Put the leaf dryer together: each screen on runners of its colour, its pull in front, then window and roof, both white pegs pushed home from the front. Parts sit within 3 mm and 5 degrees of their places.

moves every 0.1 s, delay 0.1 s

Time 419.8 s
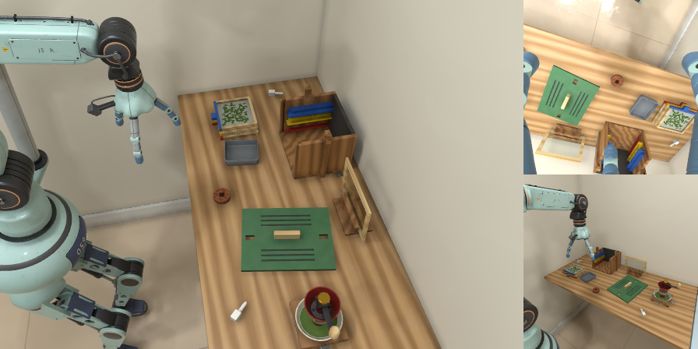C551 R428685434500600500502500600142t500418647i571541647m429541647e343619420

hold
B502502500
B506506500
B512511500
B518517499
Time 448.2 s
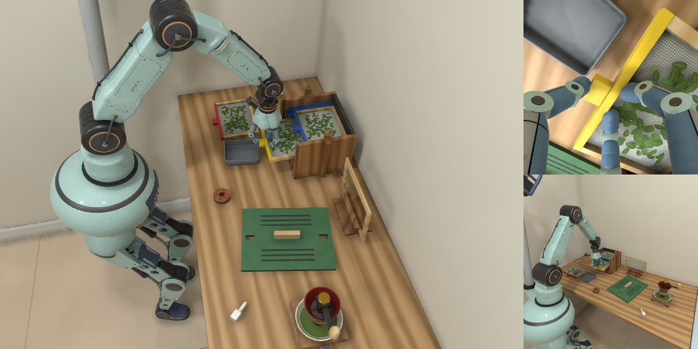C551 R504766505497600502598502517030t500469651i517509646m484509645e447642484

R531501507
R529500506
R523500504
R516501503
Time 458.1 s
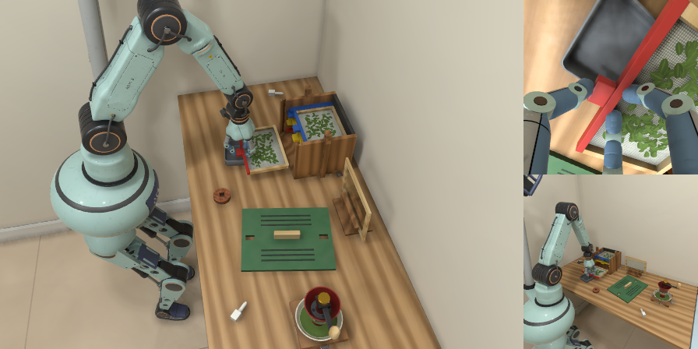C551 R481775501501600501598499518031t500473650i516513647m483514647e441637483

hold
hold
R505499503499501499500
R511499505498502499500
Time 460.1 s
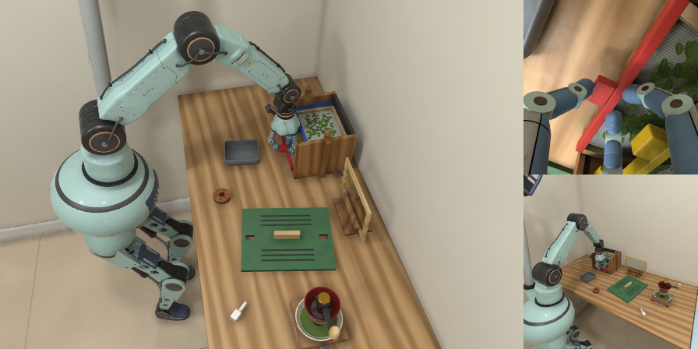C551 R519778508502600498599498516031t500473650i516513647m483514647e458655488

Rt500499498i500496499m500494499
Rt500489498i500493499m501490498
Rt500492497i500491498m501487497
Rt500491497i500490498m502487497
Rt500488498i500497500m502492498
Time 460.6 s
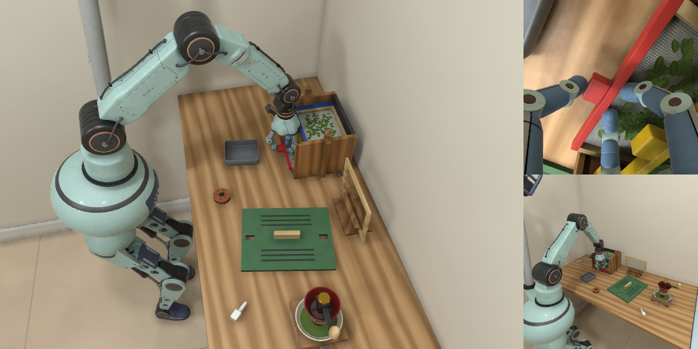C551 R519778508502600498599498516033t500463648i517507646m483507646e458655488

Rt500483499i499503501m502498500
Rt500479499i499506501m502507501
Rt500493501m500509502
Rt500507501i500503500m499507501
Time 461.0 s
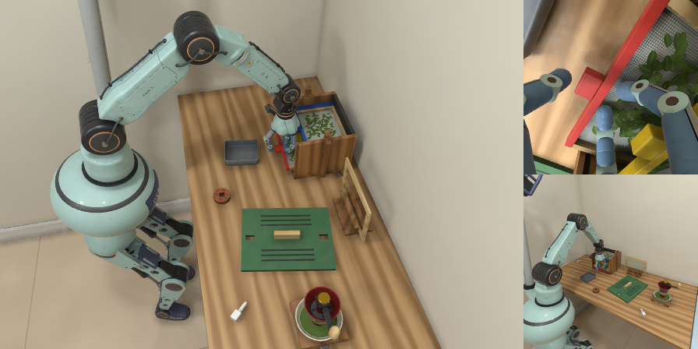C551 R519778508502600498599498516042t500445647i516507646m485503645e458655488

Rt500515501m498503501
Rt500513499
Rt500508499
hold
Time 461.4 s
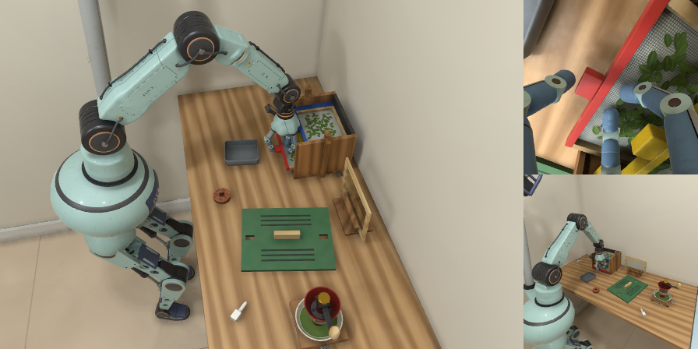C551 R519778508502600498599498516039t500454647i516509646m484509647e458655488

R500499500
R500492500
R498486500t500501500
R490489498500500502500
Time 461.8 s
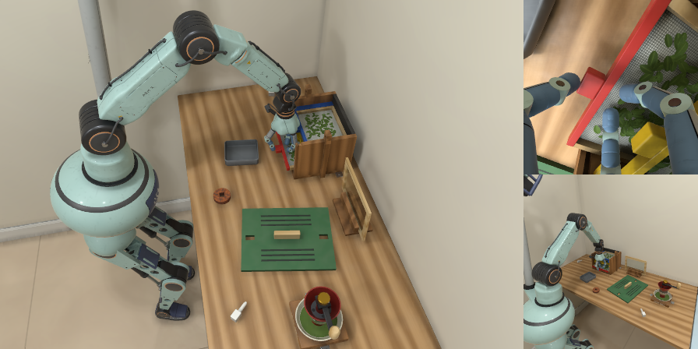C551 R519776508502600498599498516037t500458647i516509646m484509647e458654488

R481495497500499504500
R473500495501498505500
R470504495501498505500
R479511496500499504500
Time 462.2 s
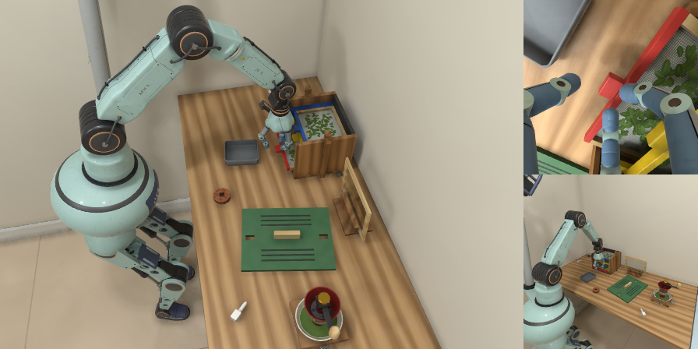C551 R511773507498600499598502518037t500458647i516509646m484509647e454650487

R491516499
R506513502501500497500
R517507504502500491500
R525503504502500488500
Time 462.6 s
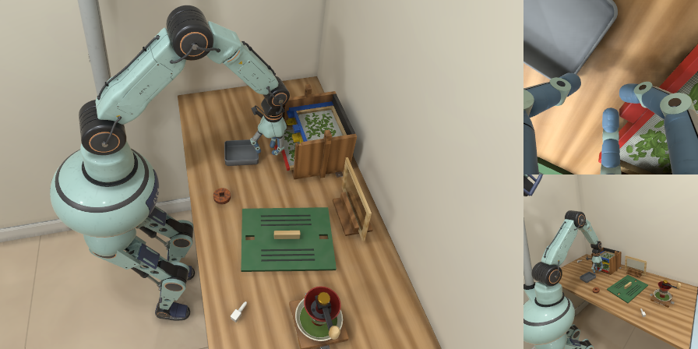C551 R507779507497600500598503518037t500458647i516509646m484509647e455651487

R528502505503500486500i501501501
R525501505502500489500
R518500504501500493500
R510500502
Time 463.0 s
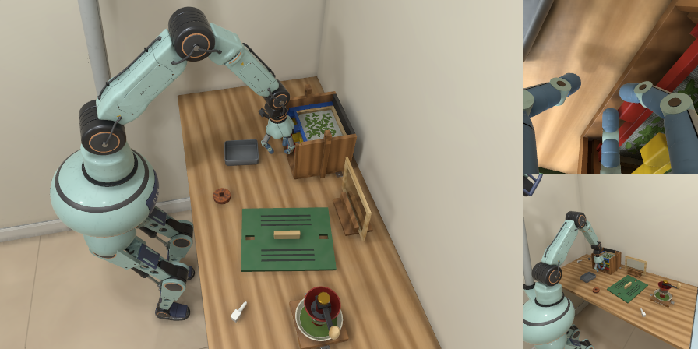C551 R518780508514599503597486518037t500458647i517510647m484509647e456652487

R504500501i499500500
hold
hold
R491497497
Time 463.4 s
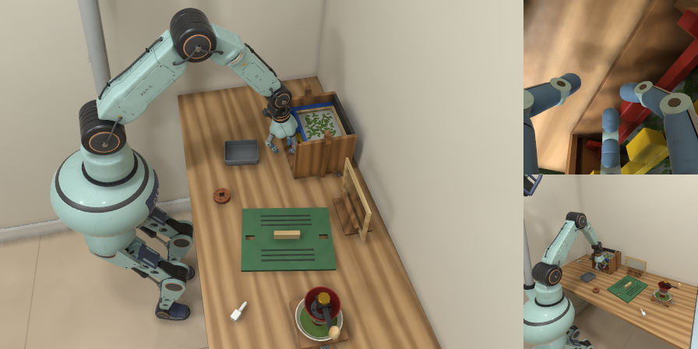C551 R521780509517599503597483518037t500458647i517510647m484509647e457653488

R483493493
R481483486
R483474478
R487465469500500500500
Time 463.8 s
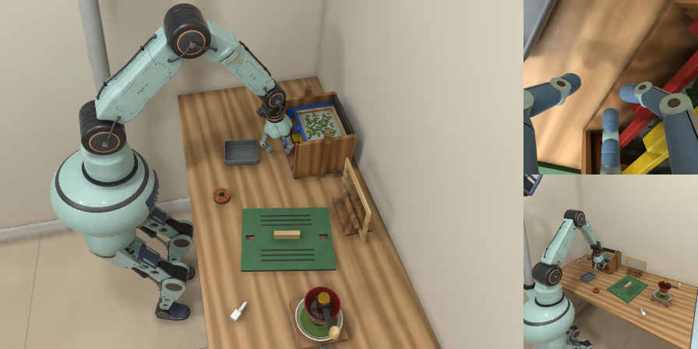C551 R516777507517599503597483518037t500458647i516510647m484509647e452648486

R490459462
R497457457500501500500
R506458455
R516462455500500500500
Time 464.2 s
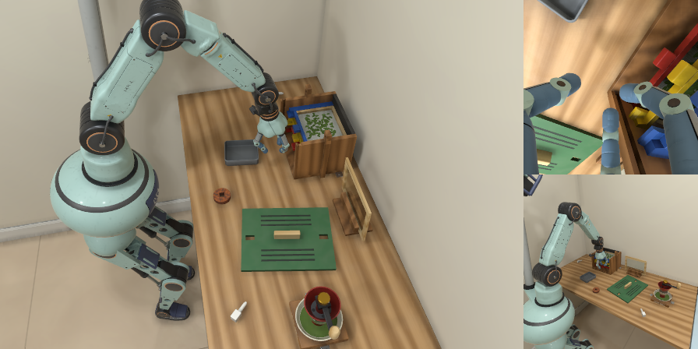C551 R511759491518598504597482518037t500458647i516510647m484509647e441636476

R525466457
R533472458499501499500
R540476459
R546482462
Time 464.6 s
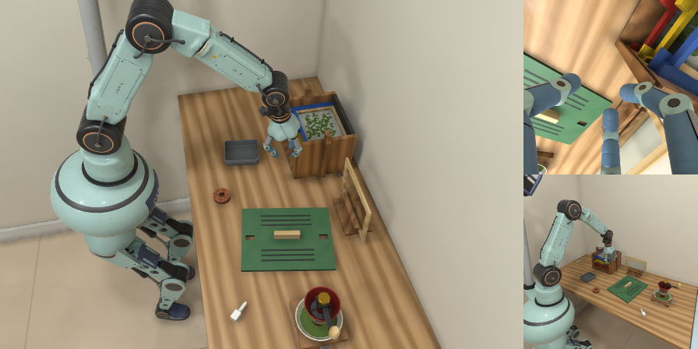C551 R521744472519598504597481517037t500458647i516510647m484509647e438634469

R549486466
R551490469500500499500
R553492470
R555495472
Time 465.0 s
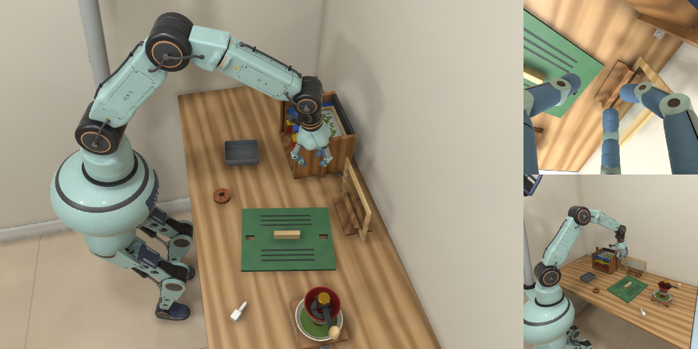C551 R542738457519598504597481517037t500458647i516510647m484509647e450644463

R553497475500501498500
R548498479
R537499484
R523505491
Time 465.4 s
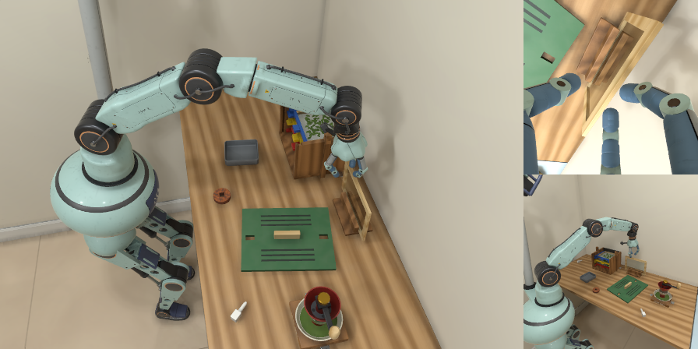C551 R564736445519598504597480517037t500458647i516510647m484509647e467664457

R511509496
R504507499
R502502500
R501500500
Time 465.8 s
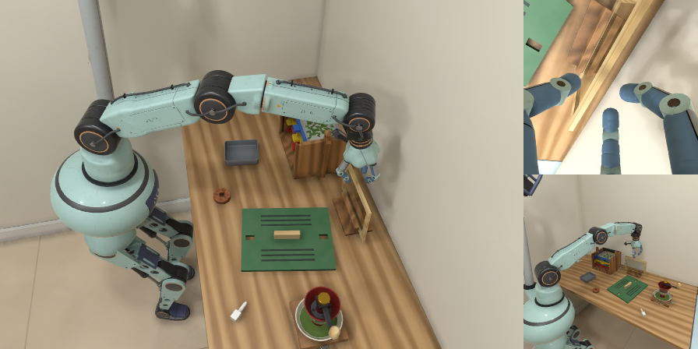C551 R570738443520598504596480517037t500458647i516510647m484509647e472675455

hold
R500501500
R500506500
R501513501
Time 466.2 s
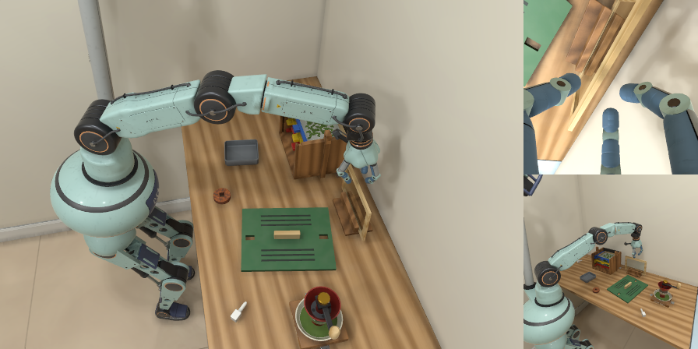C551 R570739443520598504596479517037t500458647i516510647m484509647e472675455

R502519501
R501522501
R499520500
R498515500
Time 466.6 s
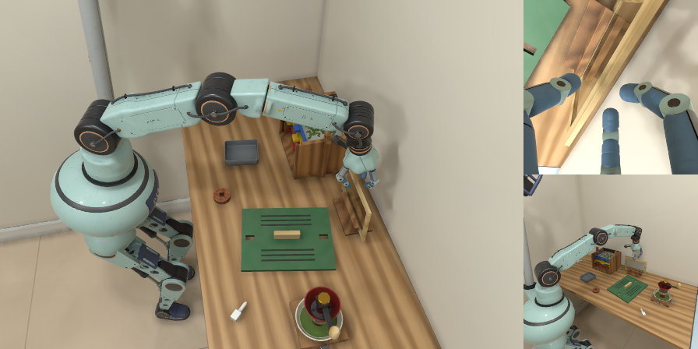C551 R571746443520598504596479517037t500458647i516510647m484509647e473677455

R499508500
hold
hold
hold
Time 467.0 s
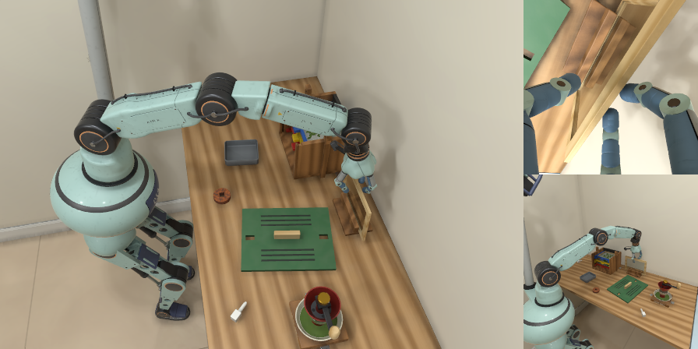C551 R570750443520598504596479516037t500458647i516510647m484509647e473677455

Rt500512502
Rt500511502
Rt500514500
Rt500517498
Rt500517497
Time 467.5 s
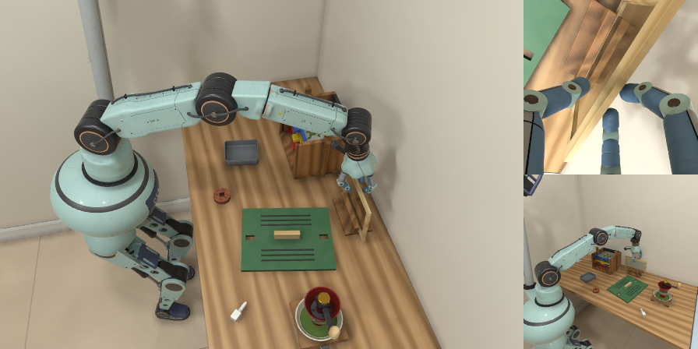C551 R570750443520598504596479516030t500469648i516510647m484509647e473677455

Rt500516496
Rt500516495
Rt500516494
Rt500515495
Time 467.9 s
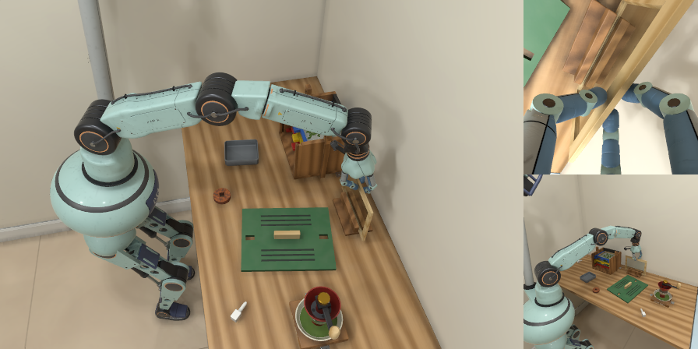C551 R570750443520598504596479516018t500487645i516510647m484509647e473677455

Rt500514495i501497499m499497499
Rt500514494i501494497m499494498
Rt500516492i502490497m499490497
R499499499i501487496m500487496
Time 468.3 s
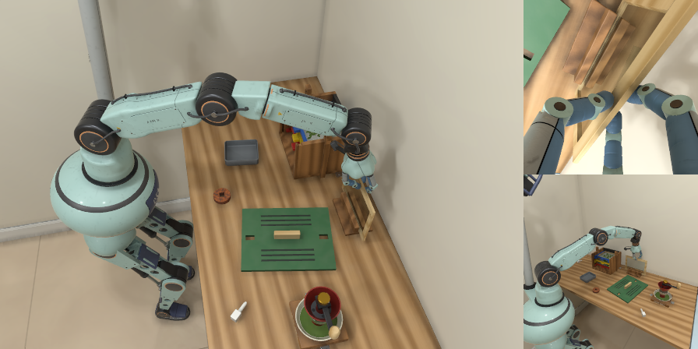C551 R570750443520598504596479517016t500495644i517514647m483514647e473677455

R494496498499499503500i499486496m502486496
R489492498498499505500
R488486498499500505500
R489478498499500504500
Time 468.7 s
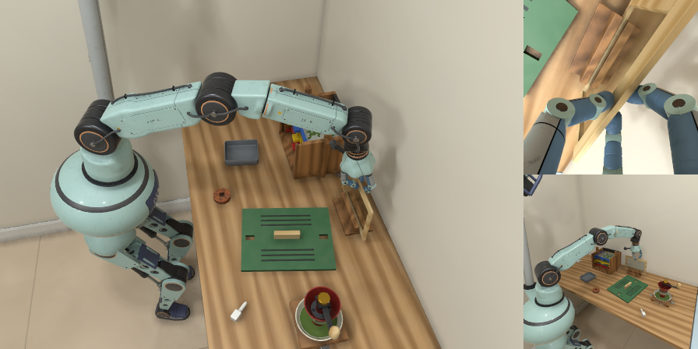C551 R568749442517599503597483518016t500496645i517513646m483513646e473676455

R489467499
R486458501500500502500
R479454503
R474454506500500502500
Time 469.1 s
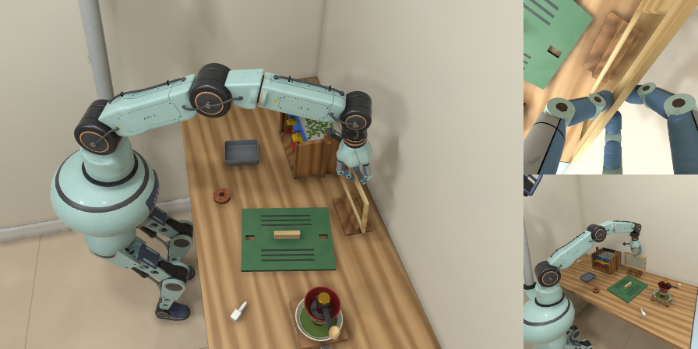C551 R563738442513599502598487518016t500495646i517513646m483513646e469669456

R472455510499500502500
R472457515499500503500
R472460522
R472465529500500503500
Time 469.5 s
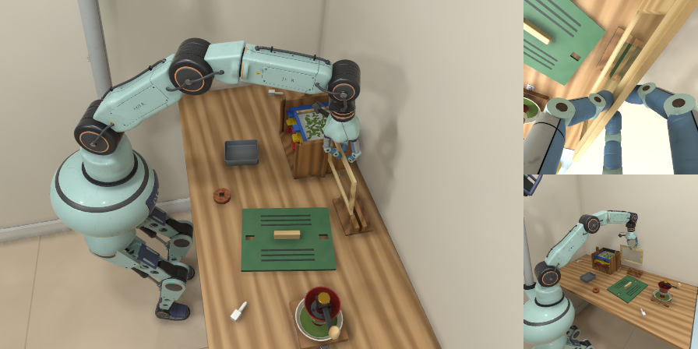C551 R551716446510599501598490518016t500495646i517513646m483513646e459653459

R474471536500500503500
R477478543500499503500
R481487547500499503500
R483494551500500503500
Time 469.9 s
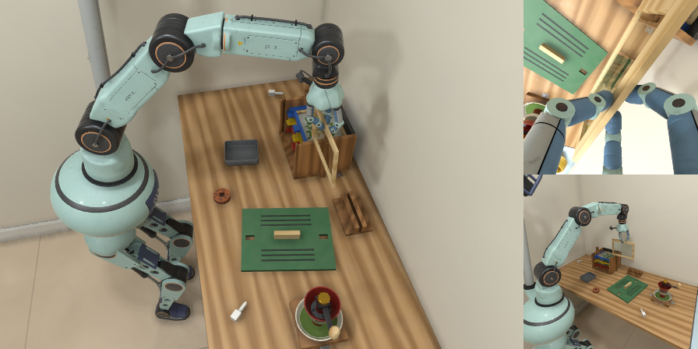C551 R540704462507600501598493518016t500495646i517513646m483513646e449642466

R484498553500500502500
R485500551500500502500
R485503551500500502500
R484505551500500502500
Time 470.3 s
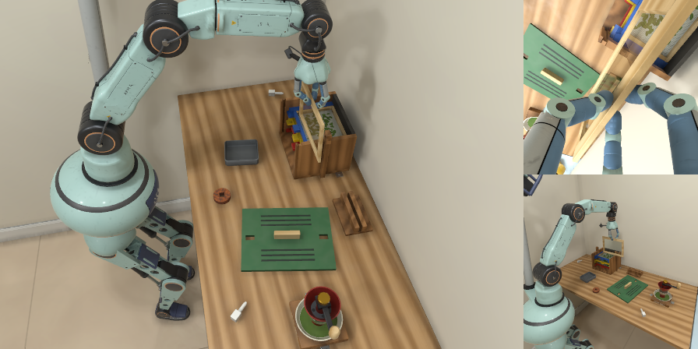C551 R533702484504600500598496519016t500495646i517513646m483513646e444639474

R483506548500499502500
R483507541500499502500
R486507530
R490506520501500501500
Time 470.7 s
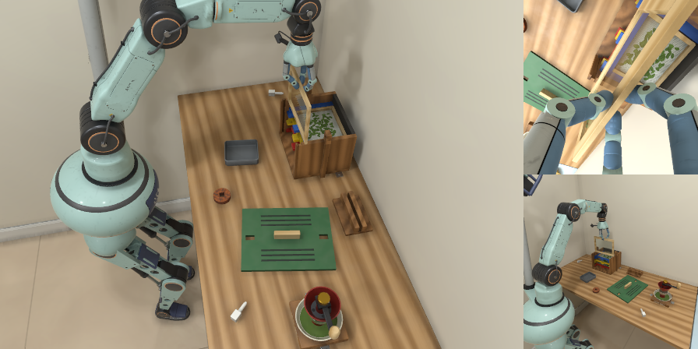C551 R525705504501600499598499519016t500495646i517513646m484513646e442638481

R496503509
R499501503
hold
hold
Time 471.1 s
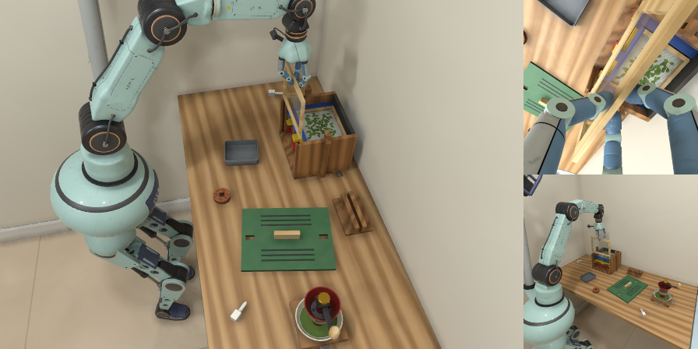C551 R523707510500600500598500519016t500495646i517513646m484513646e441637483

R500506499500501500500
R500512499
R500516499
R501518500500501499500
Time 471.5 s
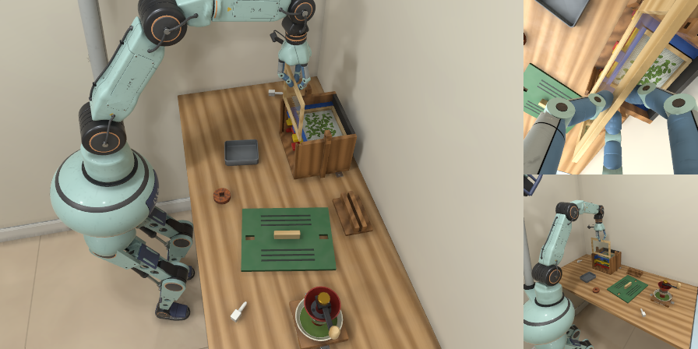C551 R523710509500600500598500518016t500495646i517513646m484513646e441637483

R500525500
R499531500
R499537500
R500541500
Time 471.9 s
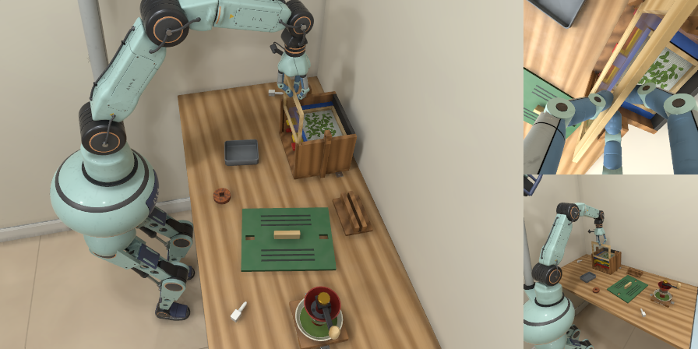C551 R523720509500600499598500517016t500495646i517513646m483513646e442638483

R500544500
R500543500500499499500
R500540500
R500533500
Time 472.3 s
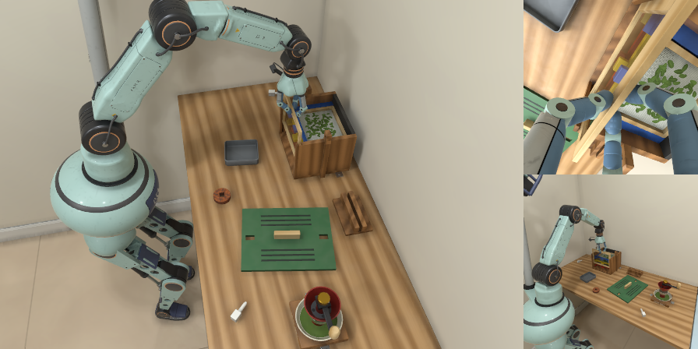C551 R523739509501600499598499518016t500495646i517513646m483513646e447642484

R500524500
R500513500
R500505500
hold
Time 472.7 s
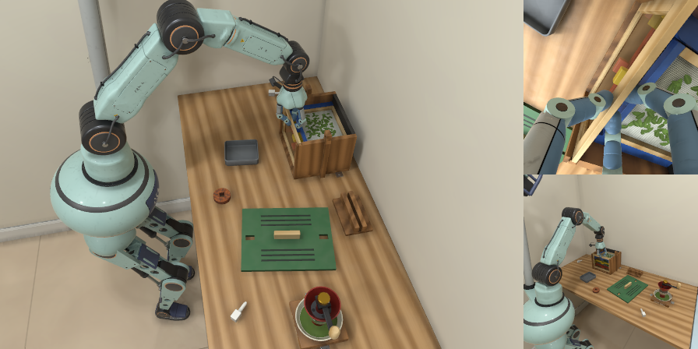C551 R523750509501600499598499518016t500495646i517513646m483513646e450645485

hold
Rt500492499i507504500m493504500
Ri506503499m494503499
Ri506503498m494503498
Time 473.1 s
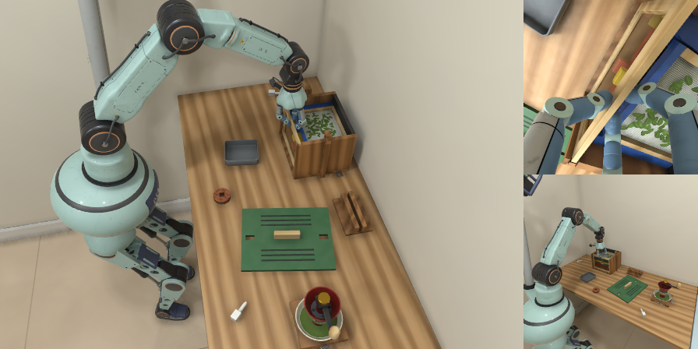C551 R523750509501600499598499518017t500494646i517513646m483513646e450646485

R500501500t500492498i507504499m493504499
Rt500489500i511505501m490505501
Rt500487501i513506502m487505502
Rt500483503i510504502
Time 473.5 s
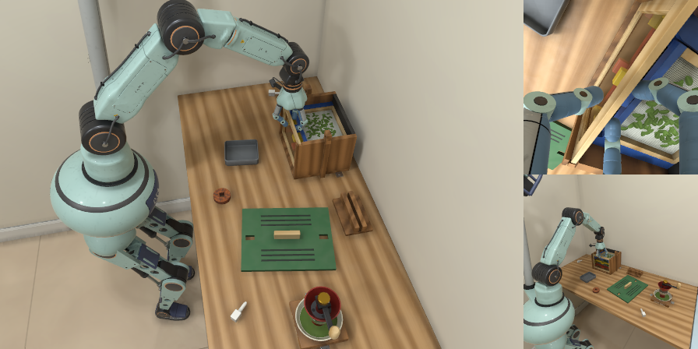C551 R523750509501600499598499518041t500481644i528518645m473518645e450646485

Rt500483502
Rt500485501
Ri501500500
hold
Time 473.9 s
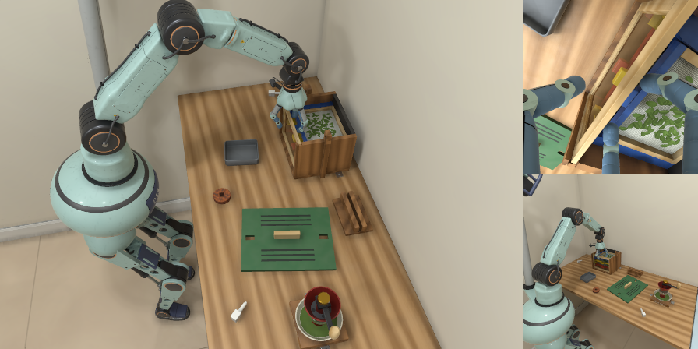C551 R523750509501600499598499518065t500461646i536521647m465521647e450646485

hold
R501490499
R502480498
R501474492500497500500
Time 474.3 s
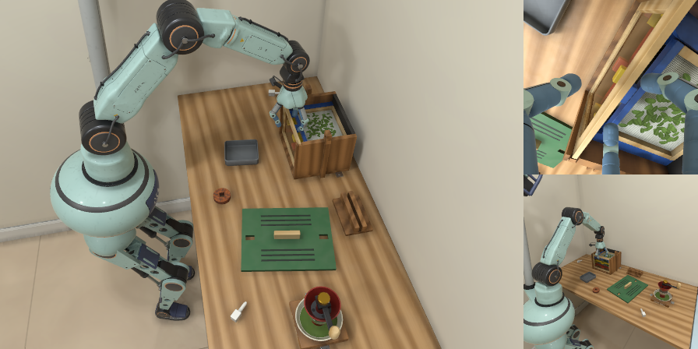C551 R523748509501600499598499518066t500459646i536521647m465521647e450645485

R500474482500492501500
R499480466500484501500
R498489452499477501500
R497500444499473500500
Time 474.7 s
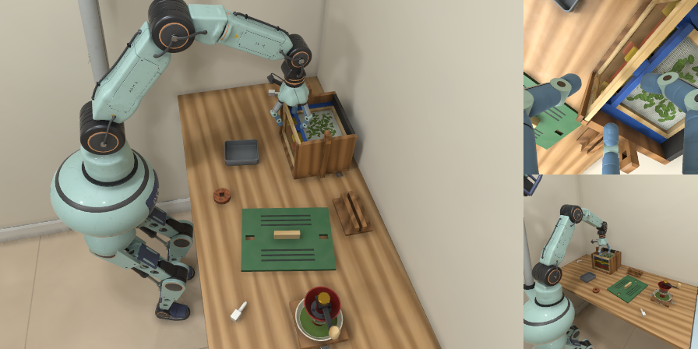C551 R523739501501600500595499531066t500459646i536521647m465521647e446641481

R496510441500471501500
R496516441500471501500
R496520441499471501500
R497522443499472500500
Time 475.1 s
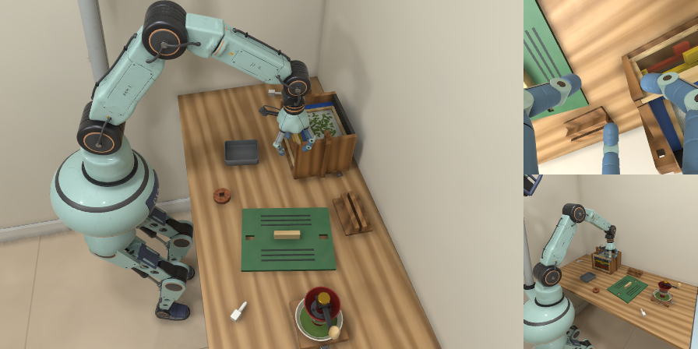C551 R521743473500600501571499570067t500459646i536521647m465521647e445639471

R496525442499472500500
R496525444499473500500
R496526443499473501500
R497528444499474501500
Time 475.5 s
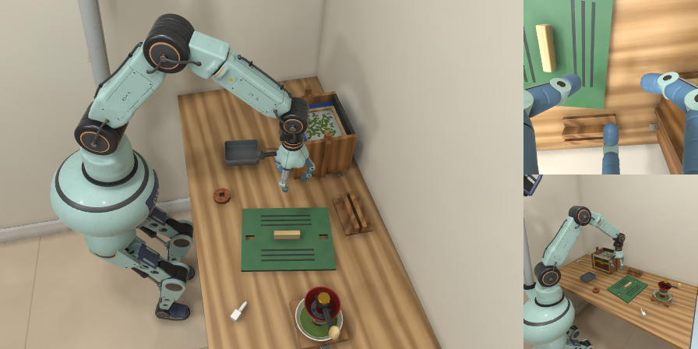C551 R519753449500600500537500593067t500459646i536521647m465521647e448641462

R497529446500476500500
R497529453500481500500
R497529460499485500500
R499524477499491499500
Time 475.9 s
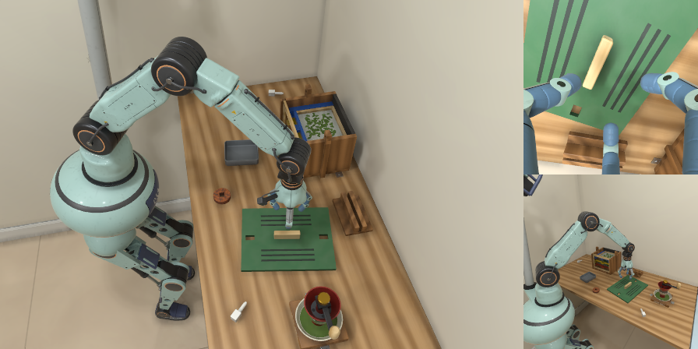C551 R518766426499600501506499600067t500459646i536521647m465521647e453649451

R499519490
R500511497
hold
hold
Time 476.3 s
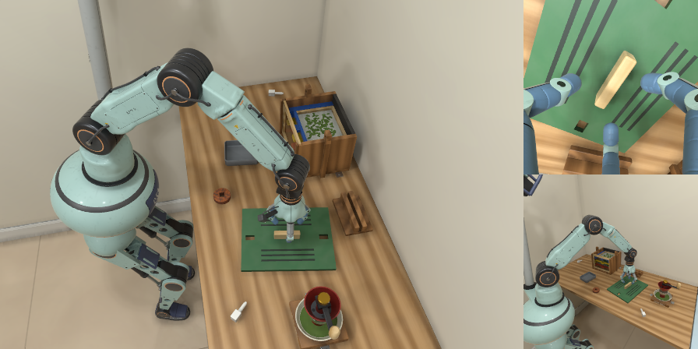C551 R517773422500600500500500600067t500459646i536521647m465521647e456653447

hold
R500506501
R500513502
R500519502
R500522502
